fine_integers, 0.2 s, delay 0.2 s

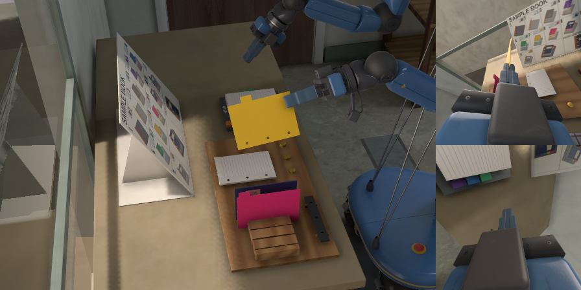R 604 -169 108, 64 6 -76, 77 0 64, 0. L 587 288 267, 97 6 -24, -9 -83 -56, 0. Base. Camera 877 1413 1109, -8 -76 -64, -99 14 -5
60354,-16885,10796,18170,18496,7204,0,58732,28850,26718,-21118,5956,-16287,27,0,0,0

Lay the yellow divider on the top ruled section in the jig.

60355,-16844,10807,18166,18500,7208,0,57587,19699,22542,-18959,8622,-14352,48,1,-6,-2
